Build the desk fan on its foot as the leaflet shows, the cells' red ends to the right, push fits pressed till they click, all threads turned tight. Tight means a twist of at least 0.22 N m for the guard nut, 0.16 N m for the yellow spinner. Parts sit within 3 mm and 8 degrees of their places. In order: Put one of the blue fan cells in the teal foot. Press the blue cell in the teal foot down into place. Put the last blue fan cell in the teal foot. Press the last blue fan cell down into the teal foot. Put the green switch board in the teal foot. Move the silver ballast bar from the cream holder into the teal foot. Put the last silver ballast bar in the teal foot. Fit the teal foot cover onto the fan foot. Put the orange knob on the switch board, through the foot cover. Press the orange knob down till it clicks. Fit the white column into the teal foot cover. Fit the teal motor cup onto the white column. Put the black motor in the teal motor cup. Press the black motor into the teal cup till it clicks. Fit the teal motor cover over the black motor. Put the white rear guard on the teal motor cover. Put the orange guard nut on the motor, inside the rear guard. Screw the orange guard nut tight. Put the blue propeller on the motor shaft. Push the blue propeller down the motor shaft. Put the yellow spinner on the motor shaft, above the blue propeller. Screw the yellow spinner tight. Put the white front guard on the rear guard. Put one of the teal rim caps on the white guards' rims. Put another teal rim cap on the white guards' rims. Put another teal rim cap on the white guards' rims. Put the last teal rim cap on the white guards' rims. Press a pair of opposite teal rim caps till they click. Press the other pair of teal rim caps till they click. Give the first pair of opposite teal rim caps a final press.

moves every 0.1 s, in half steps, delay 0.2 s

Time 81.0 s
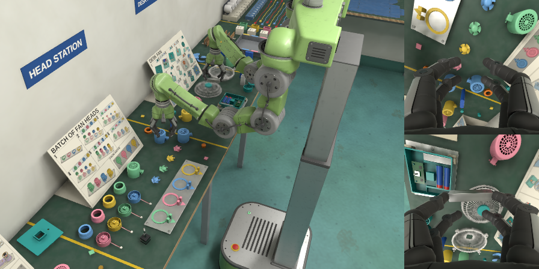C540 R525769688500600500401500517068t519456647i518540647m482525645r482476645e573726632 L466762558500600500400500492036t518526646i518474647m482474647r482526647e532720523

R584546509502518498500t500514499i500480497m500502501r500498501
R588542508500520498500t500511500i500484498m500509503r500491503
R580536506500518500500t500509499i500487498m500511503r500489503
R564532505500514500500t500508500i500489499m500509502r500491502
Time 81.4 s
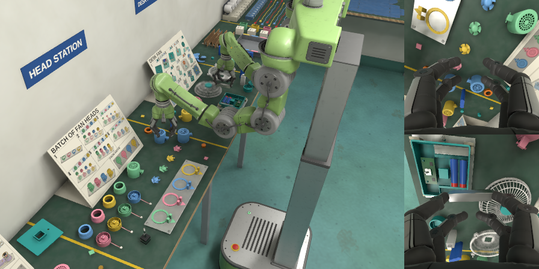C540 R542778690500600500404500529068t519456647i518540647m482516643r482484643e582731627 L466762558500600500400500492036t518526646i518474647m482474647r482526647e532720523

R538532502500508498500t500507499i500490499m500507501r500493501
R516530499500504498500t500509499i500487498m500501500r500499500
R504516499t500513499i500481497m500494499r500506499
Rt500517498i500475495m500487496r500513496
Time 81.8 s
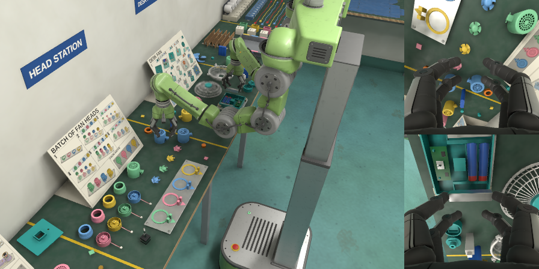C540 R553786691500600500407500538069t519456647i518541647m482527646r482473646e589735624 L466762558500600500400500492036t518526646i518474647m482474647r482526647e532720523

Rr500511497
R501496496t500515498i500478496m500496499r500504499
Rt500512499i500483498m500505502r500495502
Rt500509500i500487499m500510503r500490503
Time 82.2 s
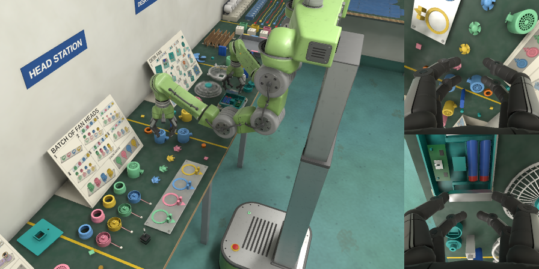C540 R554788692500600500408500538068t519456647i518540647m482516642r482484643e589735624 L466762558500600500400500492036t518526646i518474647m482474647r482526647e532720523

R501504496504500501500t500507500i500489499m500510503r500490503
R499514494508500502500t500506500i500490499m500508502r500492502
R499518494508500502500
R501512494t500511499i500484498m500497499r500503499
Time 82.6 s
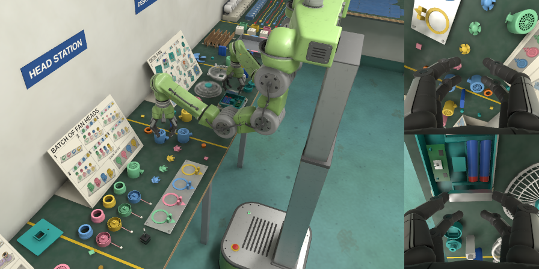C540 R554789691500600502408499538069t519456647i518541647m482525646r482475646e589735623 L466762558500600500400500492036t518526646i518474647m482474647r482526647e532720523

R501508496t500515498i500478496m500490497r500510497
R500508498t500517498i500474495m500487496r500513496
R500506500500500502500t500516498i500476495m500492497r500509497
R502502502501500504500t500512499i501480497m500501500r500499500
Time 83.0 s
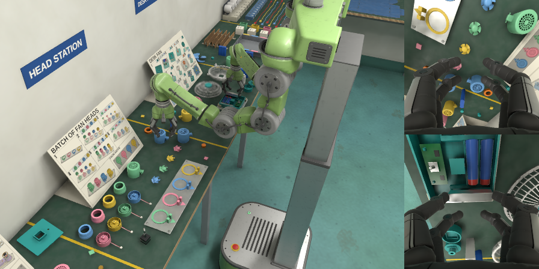C540 R553792691500600505408498538068t519457647i518541647m482521645r482479645e590737620 L466762558500600500400500492036t518526646i518474647m482474647r482526647e532720523

R502500502503500507500t500510499i501484498m500507502r500493502
R503502496504500509500t500508500i501487499m500509503r500491503
R505502497506500511500t500507500i501489499m500508502r500492502
R505500497505500513500m500506501r500494501
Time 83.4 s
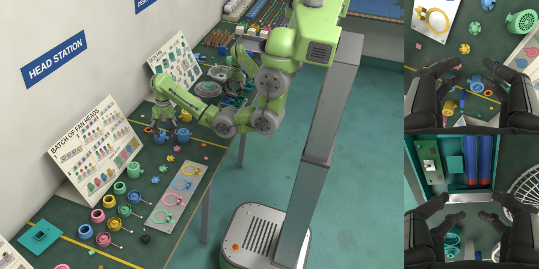C540 R553794692496600506408494538068t519456647i518540647m482521644r482480644e591737620 L466762558500600500400500492036t518526646i518474647m482474647r482526647e532720523

R503500496504500509500t500509499i501486498m500501500r500499500
Rt500512499i501482497m500495499r500505499
Rt500506499i500491499m500497499r500503499
Rt500499500i500501500m500501500r500499500
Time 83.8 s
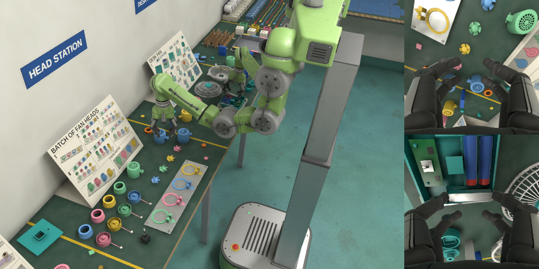C540 R553794691489599509408486538069t519456647i518541647m482527645r482474645e594738616 L466762558500600500400500492036t518526646i518474647m482474647r482526647e532720523

Rt500499500m500504501r500496501
Rt500498500i500502500m500505501r500495501
R503498496t500498500i500503500m500504500r500496500
Rt500496500i500505500m500507500r500493500
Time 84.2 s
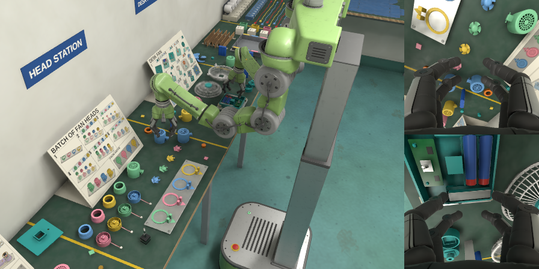C540 R553794691489599509408486538071t519454647i518542647m482526645r482474645e594738616 L466762558500600500400500492036t518526646i518474647m482474647r482526647e532720523

Rt500493500i500507500m500516501r500484501
Rt500495500i500505500m500518501r500482501
Rt500499500i500502500r500486501
Rt500503500r500492500
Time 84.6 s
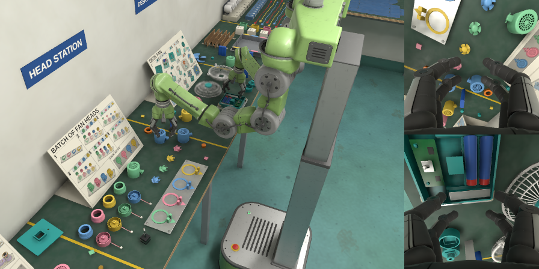C540 R554794691489599509408486538082t519449647i518547647m482537646r482463646e594738616 L466762558500600500400500492036t518526646i518474647m482474647r482526647e532720523

Rt500504500m500503500
hold
hold
R500476498
R498452498500498500500t500503500i500498500m500497500r500503500
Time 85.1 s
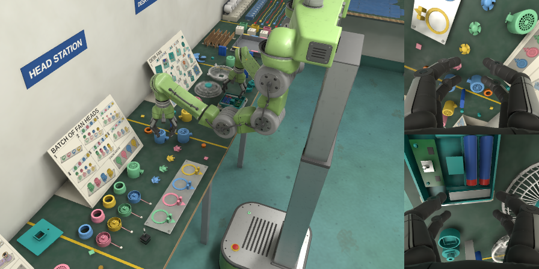C540 R554794691489599509408486538081t519451647i518548647m482547647r482452647e594738616 L466762558500600500400500492036t518526646i518474647m482474647r482526647e532720523

R488432489498486498500t500509500i500492500m500492500r500508500
R474422478497474495500t500512500i500489500m500488500r500512500
R447438461495464493500t500510500i500489500m500488500r500512500
R426464442494456491500t500511500i500488500m500488500r500512500
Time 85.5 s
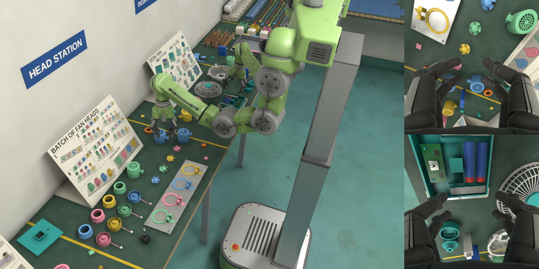C540 R552785690489599509407487534075t519455647i518546647m482545647r482455647e593738617 L466762558500600500400500492036t518526646i518474647m482474647r482526647e532720523

R420476429494454491500t500512500i500488500m500488500r500512500
R425476426496456491500t500502499i500496499m500497499r500503499
R439472429498462491500t500510497i500485496m500485496r500515496
R454470434499468494500t500504500i500496500m500497500r500504500
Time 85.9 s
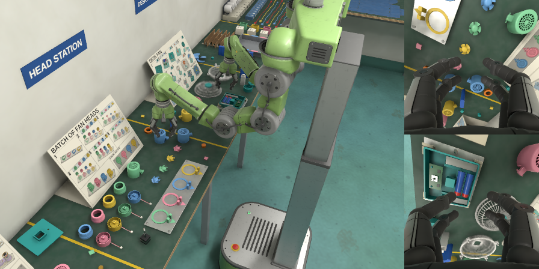C540 R538776679494600502400494504046t519469647i518532647m482530647r482469647e587735618 L466762558500600500400500492036t518526646i518474647m482474647r482526647e532720523

R468476449499478496500t500506500i500492499m500492499r500508499
R477484465498488498500t500513497i500482495m500483495r500517495
R487492481498494500500t500499501i500502501m500503501r500497501
Ri500506502m500507502
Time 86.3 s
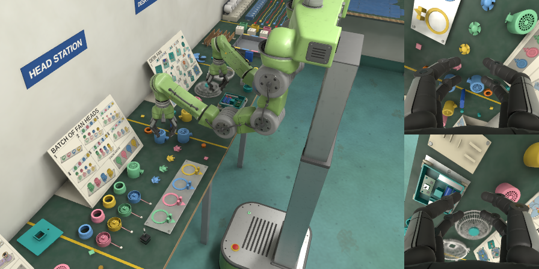C540 R528771666499600501402499481031t519476646i518523646m482522645r482478645e582733616 L466762558500600500400500492036t518526646i518474647m482474647r482526647e532720523

hold
R502498498
hold
B501504500
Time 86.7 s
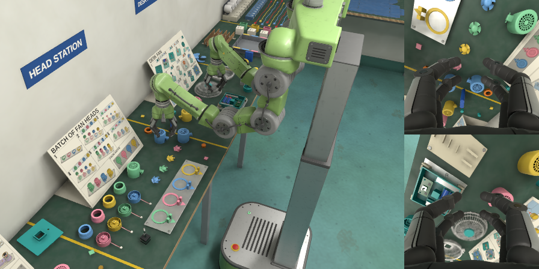C540 R525770663500600500403500477031t519476647i518523646m482523646r482476646e581732615 L466762558500600500400500492036t518526646i518474647m482474647r482526647e532720523

B504511500
B507519500
B509526500
B512533500
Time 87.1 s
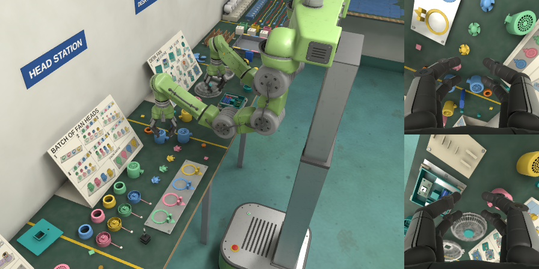C540 R524770662499600500403499477033t519475647i518524647m482525646r482475646e580732614 L466762557500600500400500492036t518526646i518474647m482474647r482526647e531720521

B514539499
B516545499
B518551499
B519555500
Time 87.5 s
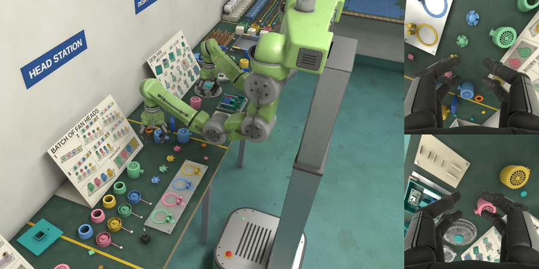C540 R516769652499600500403500477033t519475647i518525647m482525646r482475646e570732603 L457762547500600500400500492036t518526646i518474647m482474647r482526647e521720510

B520558500
B522562499
B523564499
B523565499
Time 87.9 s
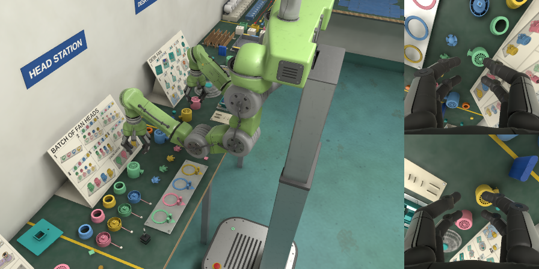C540 R497770632499600500403500478033t519475647i518525647m482525646r482475646e553732584 L438762527500600500400500492036t518526646i518474647m482474647r482526647e504720491

B523566499
B523565499
B523563500
B522561500
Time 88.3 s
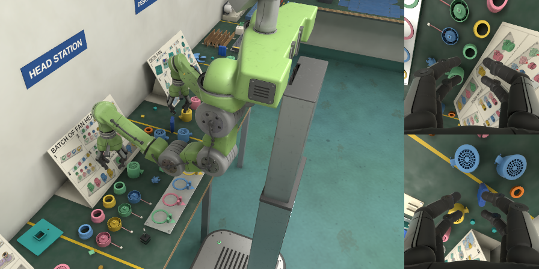C540 R477769609500600500402500478033t519475647i518525647m482525646r482475646e533732561 L418762504500600500400500493036t518526646i518474647m482474647r482526647e483720469

B521559499
B519555499
B517549500
B515544500
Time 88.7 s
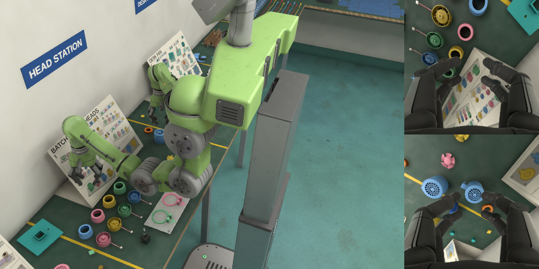C540 R458769588500600500402500478033t519475647i518525647m482525646r482475646e513732540 L398762483500600500400500493036t518526646i518474647m482474647r482526647e464720448

B513538499
R505500503 B511531499
B509524500
B506518500
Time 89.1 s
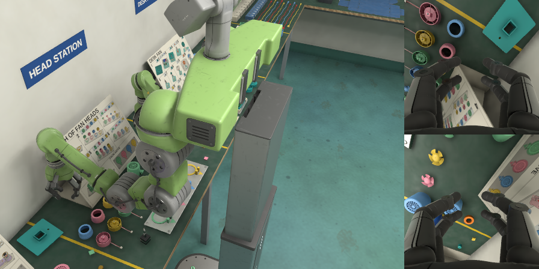C540 R445769573500600501402500478033t519475647i518525647m482525646r482475646e499732524 L385762468500600500400500493036t518526646i518474647m482474647r482526647e450720432

B504510500
hold
hold
hold
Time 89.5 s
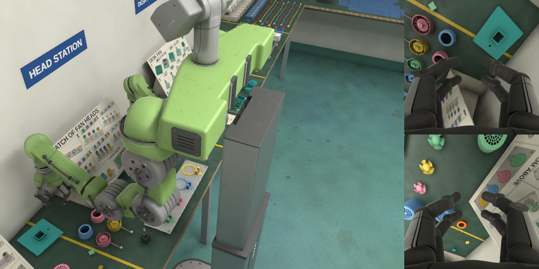C540 R438769565500600501402500478033t519475647i518525647m482525646r482475646e494733518 L378762461500600500400500493036t518526646i518474647m482474647r482526647e444720426

hold
hold
hold
L486512489500498500500
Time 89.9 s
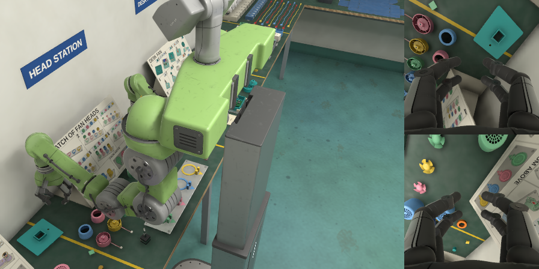C540 R438770566499600500402499478033t519475647i518525647m482525646r482475646e494732518 L378762462500600500400500493036t518526646i518474647m482474647r482526647e444720426

L473528482500496500500
L462548476500494500500
L453566470500490500500
L442574466502486502500
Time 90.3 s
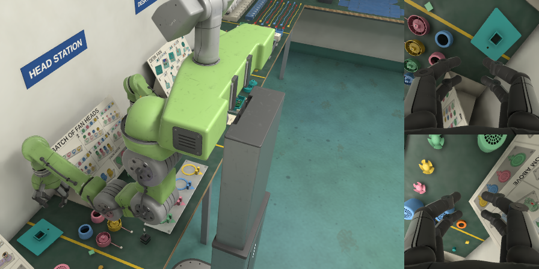C540 R438769566500600500402500478033t519475647i518525647m482525646r482475646e493732518 L375765459500600500400500492036t518526646i518474647m482474647r482526647e442720426

L438574463502486502500
L444568464502488502500
L453558470502490502500
L471548480
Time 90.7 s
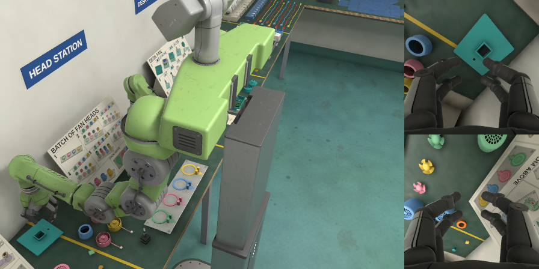C540 R438770566499600500402500478033t519475647i518525647m482525646r482475646e493732518 L364779454501600500401501484036t518526646i518474647m482474647r482526647e434722425

L489538492499498504500
L500522498
hold
hold
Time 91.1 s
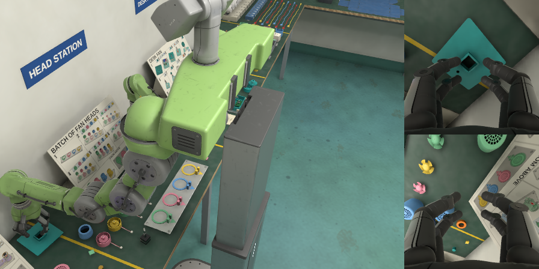C540 R438769566500600500402500478033t519475647i518525647m482525646r482475646e494733518 L355792449501600500402501478036t518526646i518474647m482474647r482526647e428721424

hold
hold
hold
hold
L502498500
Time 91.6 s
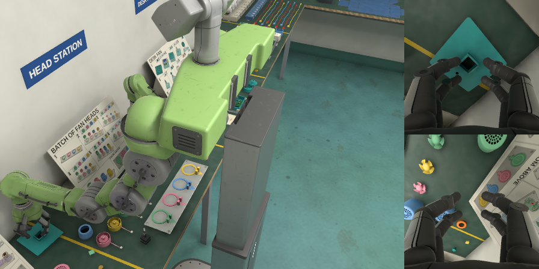C540 R438769566500600500402500478033t519475647i518525647m482525646r482475646e493732518 L356793449500600500402500478036t518526646i518474647m482474647r482526647e429722424

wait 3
L508512500
L515526499500500498500
L513526496
L504516499
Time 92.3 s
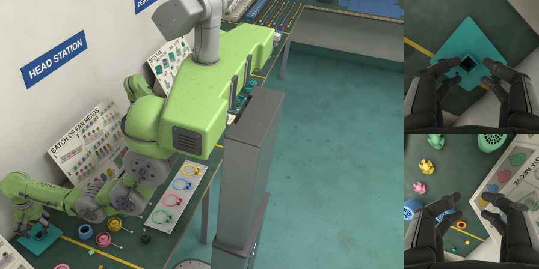C540 R438769566500600500402500478033t519475647i518525647m482525646r482475646e493732518 L356794449500600500402500478036t518526646i518474647m482474647r482526647e429722424

L502508500
hold
hold
Lt500498500i500503500m500503500r500497500
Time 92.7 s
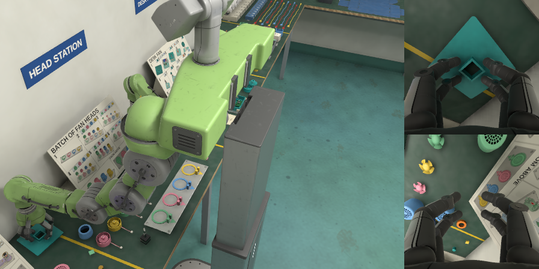C540 R438769566500600500402500478033t519475647i518525647m482525646r482475646e493732518 L358799449501600500402501478036t518526646i518474647m482474647r482526647e429723424

L500498498t500495500i500505500m500505500r500495500
Li500505500m500505500r500495500
Lt500495500i500505500m500505500r500495500
L502498498t500495500i500505500m500505500r500495500
Li500505500m500505500r500495500
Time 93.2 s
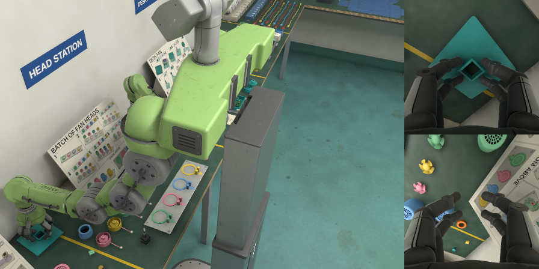C540 R438769566500600500402500478033t519475647i518525647m482525646r482475646e493732518 L357799449501600500402501478028t518522646i518478647m482478647r482522647e429723424

Lt500496500i500505500m500505500r500495500
Lt500495500i500505500m500505500r500495500
Li500505500m500505500r500499500
Lt500498499i500505498m500505498r500495498
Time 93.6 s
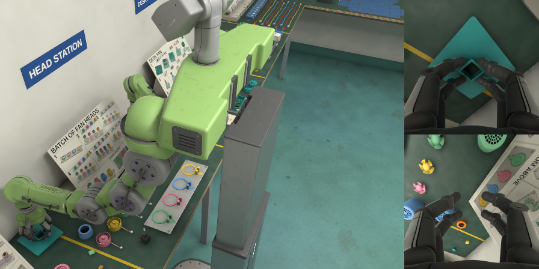C540 R438769566500600500402500478033t519475647i518525647m482525646r482475646e493732518 L357799449501600500402501478017t518517647i518484647m482484647r482517647e429723424

Lt500493497i500512495m500512495r500487495
Lt500488494i500519491m500519491r500480491
Lt500487494m500519491r500480491
Li500518492
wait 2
L502478498500502500500
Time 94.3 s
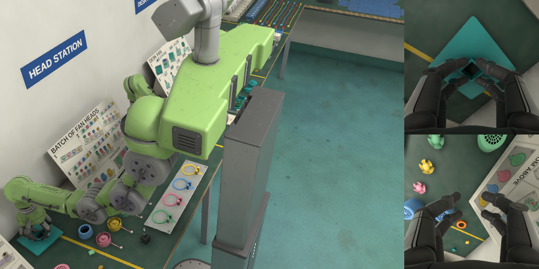C540 R438769566500600500402500478033t519475647i518525647m482525646r482475646e493732518 L358799449501600500402501478011t519514646i518487646m482487646r482514646e429723424

L504454499500508500500
L515432497500522500500
L527414497500536500500
L533404497500548500500
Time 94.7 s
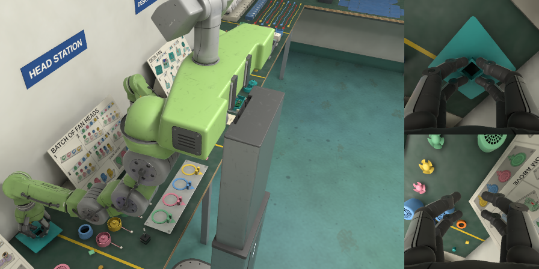C540 R438770566500600500402500478033t519475647i518525647m482525646r482475646e494732518 L358792449500600500401500483011t519514646i518487646m482487646r482514646e430723424

L536400495500554500500
L536400495500558498500
L531400496500556498500
L527408497498548498500
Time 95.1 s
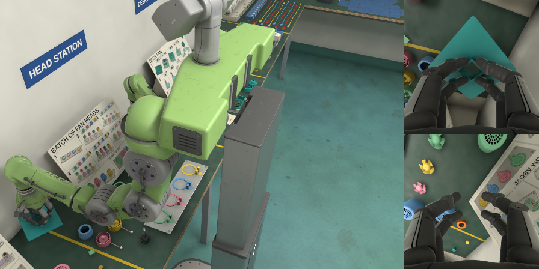C540 R438769566500600500402500478033t519475647i518525647m482525646r482475646e493732518 L364774448499600500401499514011t519514646i518487646m482487646r482514646e437722422

L523422497498538498500
Re498502502 L519440496500526498500e506454499
L517458497500518498500e509462498
Re498500500 L513478498e504476501
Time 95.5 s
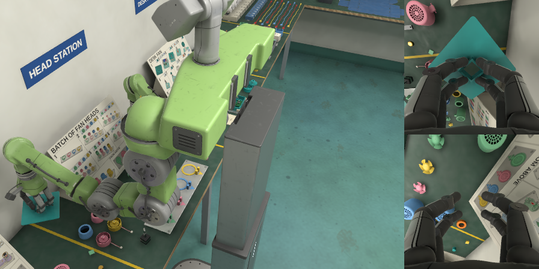C540 R438770566500600500402500478033t519475647i518525647m482525646r482475646e493732518 L370753447499600501414499550011t519514646i518487646m482487646r482514646e440714422

hold
L500498498
hold
hold
